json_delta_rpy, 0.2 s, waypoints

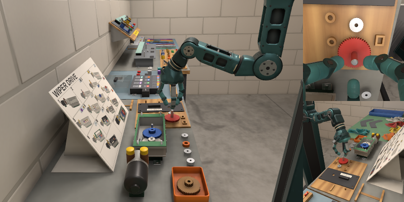R 396 27 941, -1 0 -100, -100 7 1, 32, tips 0 -24 153, 21 12 153, -21 12 152. Base. Camera 124 873 1329, 36 -85 -39, -92 -39 -2

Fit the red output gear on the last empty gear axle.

{"arm": {"position": {"x": -1.0, "y": 0.0, "z": -27.1}, "index": {"index_x": -0.1, "index_y": -0.1, "index_z": 0.0}, "middle": {"middle_x": -0.6, "middle_y": -0.2, "middle_z": 0.7}}}
